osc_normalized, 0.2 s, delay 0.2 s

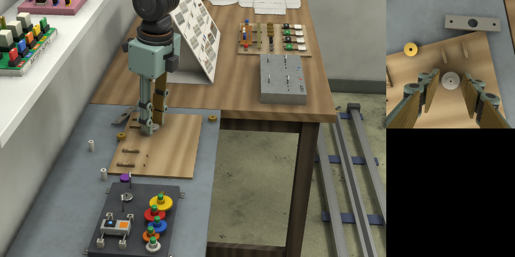R 777 -310 35, 8 -4 -100, -38 -92 0, 44. Base. Camera 542 870 759, 9 -84 -53, -99 -10 0

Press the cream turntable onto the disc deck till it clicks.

[0.001, 0.000, 0.002, 0.000, 0.000, 0.000, 1.00, 0.000, 0.000, 0.000]
